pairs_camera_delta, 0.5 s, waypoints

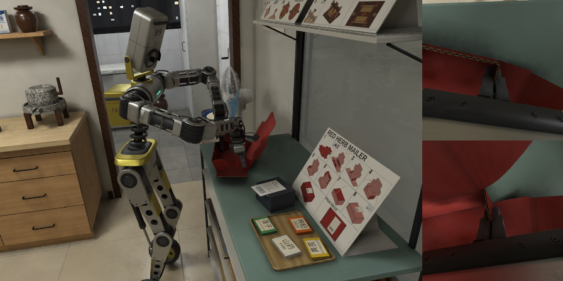R 156 113 1533, 25 90 36, -9 40 -91, 2. L 60 37 1744, 9 92 39, 8 -39 92, 2. Base. Camera 754, -6 -92 -39

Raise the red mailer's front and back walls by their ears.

R: position x=-10 y=+7 z=+4 rotation rx=-1.3 ry=+5.9 rz=-14.6 grip=-2 | L: position x=+10 y=+7 z=+2 rotation rx=+1.6 ry=-8.1 rz=+18.7 grip=-2 | base forward=+0 left=+0 turn_left=+0.0
